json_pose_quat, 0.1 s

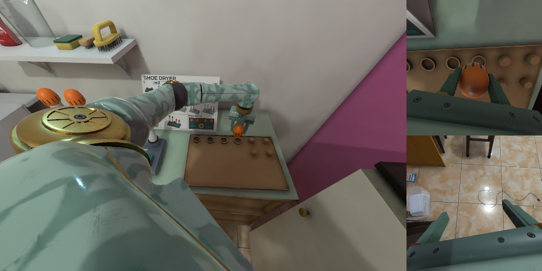R -203 -455 516, -41 -42 -81, -84 51 16, 110. L 557 316 885, 0 1 -100, 52 -86 0, 52. Base. Head 50 49. Camera 109 59 1394, 43 50 -75, 76 -65 0
{"right": {"position": [-0.203, -0.455, 0.516], "rotation": [0.300, 0.488, -0.816, 0.079], "gripper": 0.110}, "left": {"position": [0.557, 0.316, 0.885], "rotation": [0.002, -0.964, -0.267, -0.002], "gripper": 0.052}, "base": [0.000, 0.000, 0.000], "head": [0.867, 0.851]}

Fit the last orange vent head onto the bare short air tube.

{"left": {"position": [0.517, 0.344, 0.907], "rotation": [0.009, -0.957, -0.288, 0.003], "gripper": 0.042}}
